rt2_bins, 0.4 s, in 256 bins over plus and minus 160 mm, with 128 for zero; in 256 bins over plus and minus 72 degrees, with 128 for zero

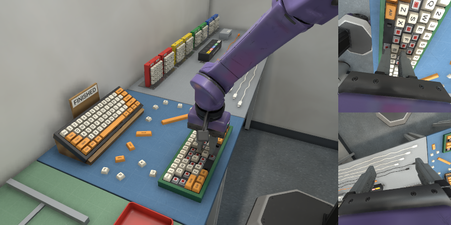R 353 -57 1146, 0 0 -100, 0 100 0, 94. L 383 398 867, 3 -13 -99, 99 11 1, 22. Camera 196 877 1320, 45 -69 -56, -84 -54 0

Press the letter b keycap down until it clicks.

0 128 128 128 128 128 128 0 137 131 123 136 126 128 195
